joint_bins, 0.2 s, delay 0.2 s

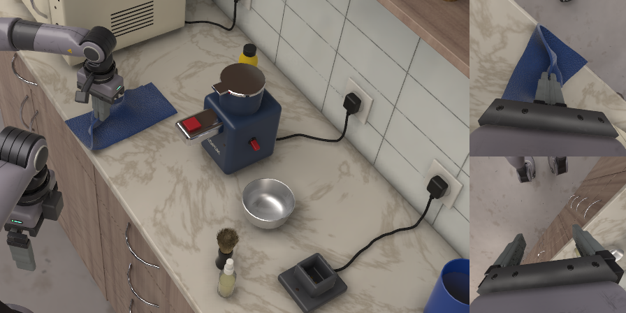R joints 125 8 -88 88 -55 98 -97, 341 7 291, 0 0 -100, 0 100 0, 94. L joints -45 68 53 116 -101 103 -100, 271 514 47, -2 0 -100, -95 31 2, 3. Torso joints 356. Camera 694 -586 1277, -6 65 -76, 98 19 9

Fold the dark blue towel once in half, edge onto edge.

128 128 128 128 128 128 128 255 129 127 129 129 128 130 135 14 128
